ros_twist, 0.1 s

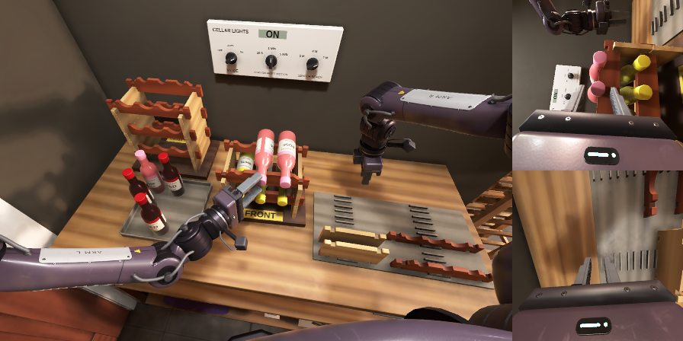R 518 -458 126, -7 -17 -98, -93 38 0, 23. L 493 -97 223, 58 -81 0, 1 0 -100, 47. Base. Head -12 50. Camera 132 -19 725, 62 -13 -77, -21 -98 0

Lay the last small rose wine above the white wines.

right_twist: {linear: {x: 0.000, y: 0.000, z: 0.000}, angular: {x: 0.00, y: 0.00, z: 0.00}}
right_gripper: {position: 0.023}
left_twist: {linear: {x: -0.008, y: 0.106, z: 0.000}, angular: {x: -0.02, y: 0.27, z: 0.09}}
left_gripper: {position: 0.047}
cmd_vel: {linear: {x: 0.000, y: 0.000}, angular: {z: 0.00}}
head: {pan: 0.00, tilt: 0.00}
